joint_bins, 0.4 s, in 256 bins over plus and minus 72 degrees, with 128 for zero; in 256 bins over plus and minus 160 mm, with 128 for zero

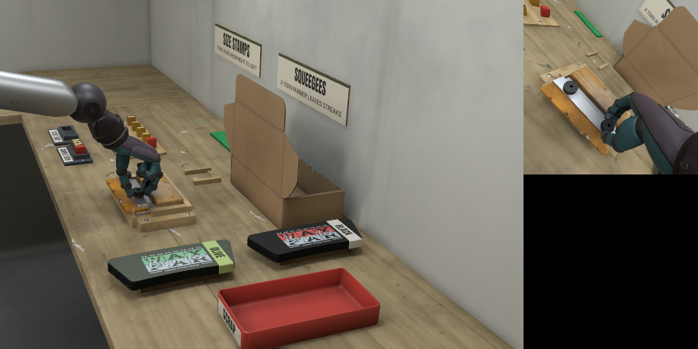R joints 60 65 73 91 -58 39 -10, 617 -66 67, -1 -1 -100, 85 52 -1, 20, tips 15 30 124, 24 65 125, 6 64 125, -10 42 56, -22 41 51. Torso joints 606. Base. Camera 684 -1385 631, 14 92 -37, 99 -13 4

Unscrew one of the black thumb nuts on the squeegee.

110 149 145 88 142 189 41 12 128 128 128 128 128 128 128 128 128 128 128 128 128 128 128 128 128 128 128
